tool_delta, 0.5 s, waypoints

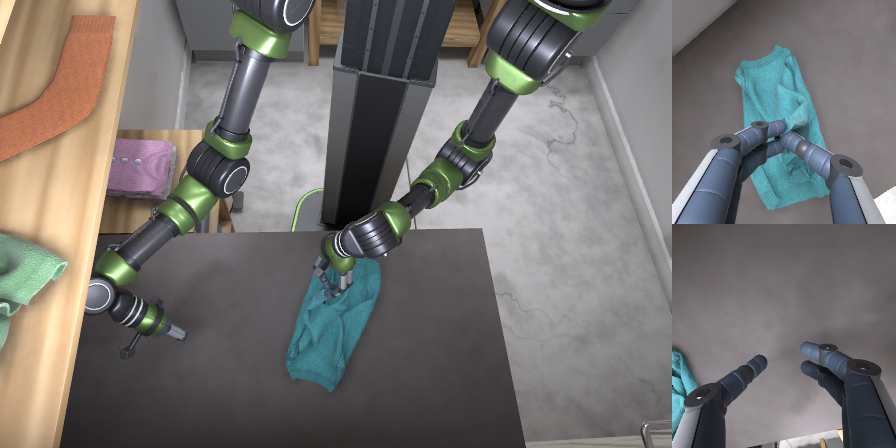R -310 1066 207, 10 99 -3, -94 11 31, 36, tips 0 -27 146, 12 26 147, -12 26 147. L 55 1033 312, -10 91 -39, -77 18 61, 0, tips 0 6 143, 12 -6 145, -12 -6 145. Base. Camera 1186, 6 91 42, 100 -7 0

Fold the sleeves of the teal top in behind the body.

R500500500500500500501t500500500i500500500m500500500 L473495505497486453501t500495498i500505498m500503499
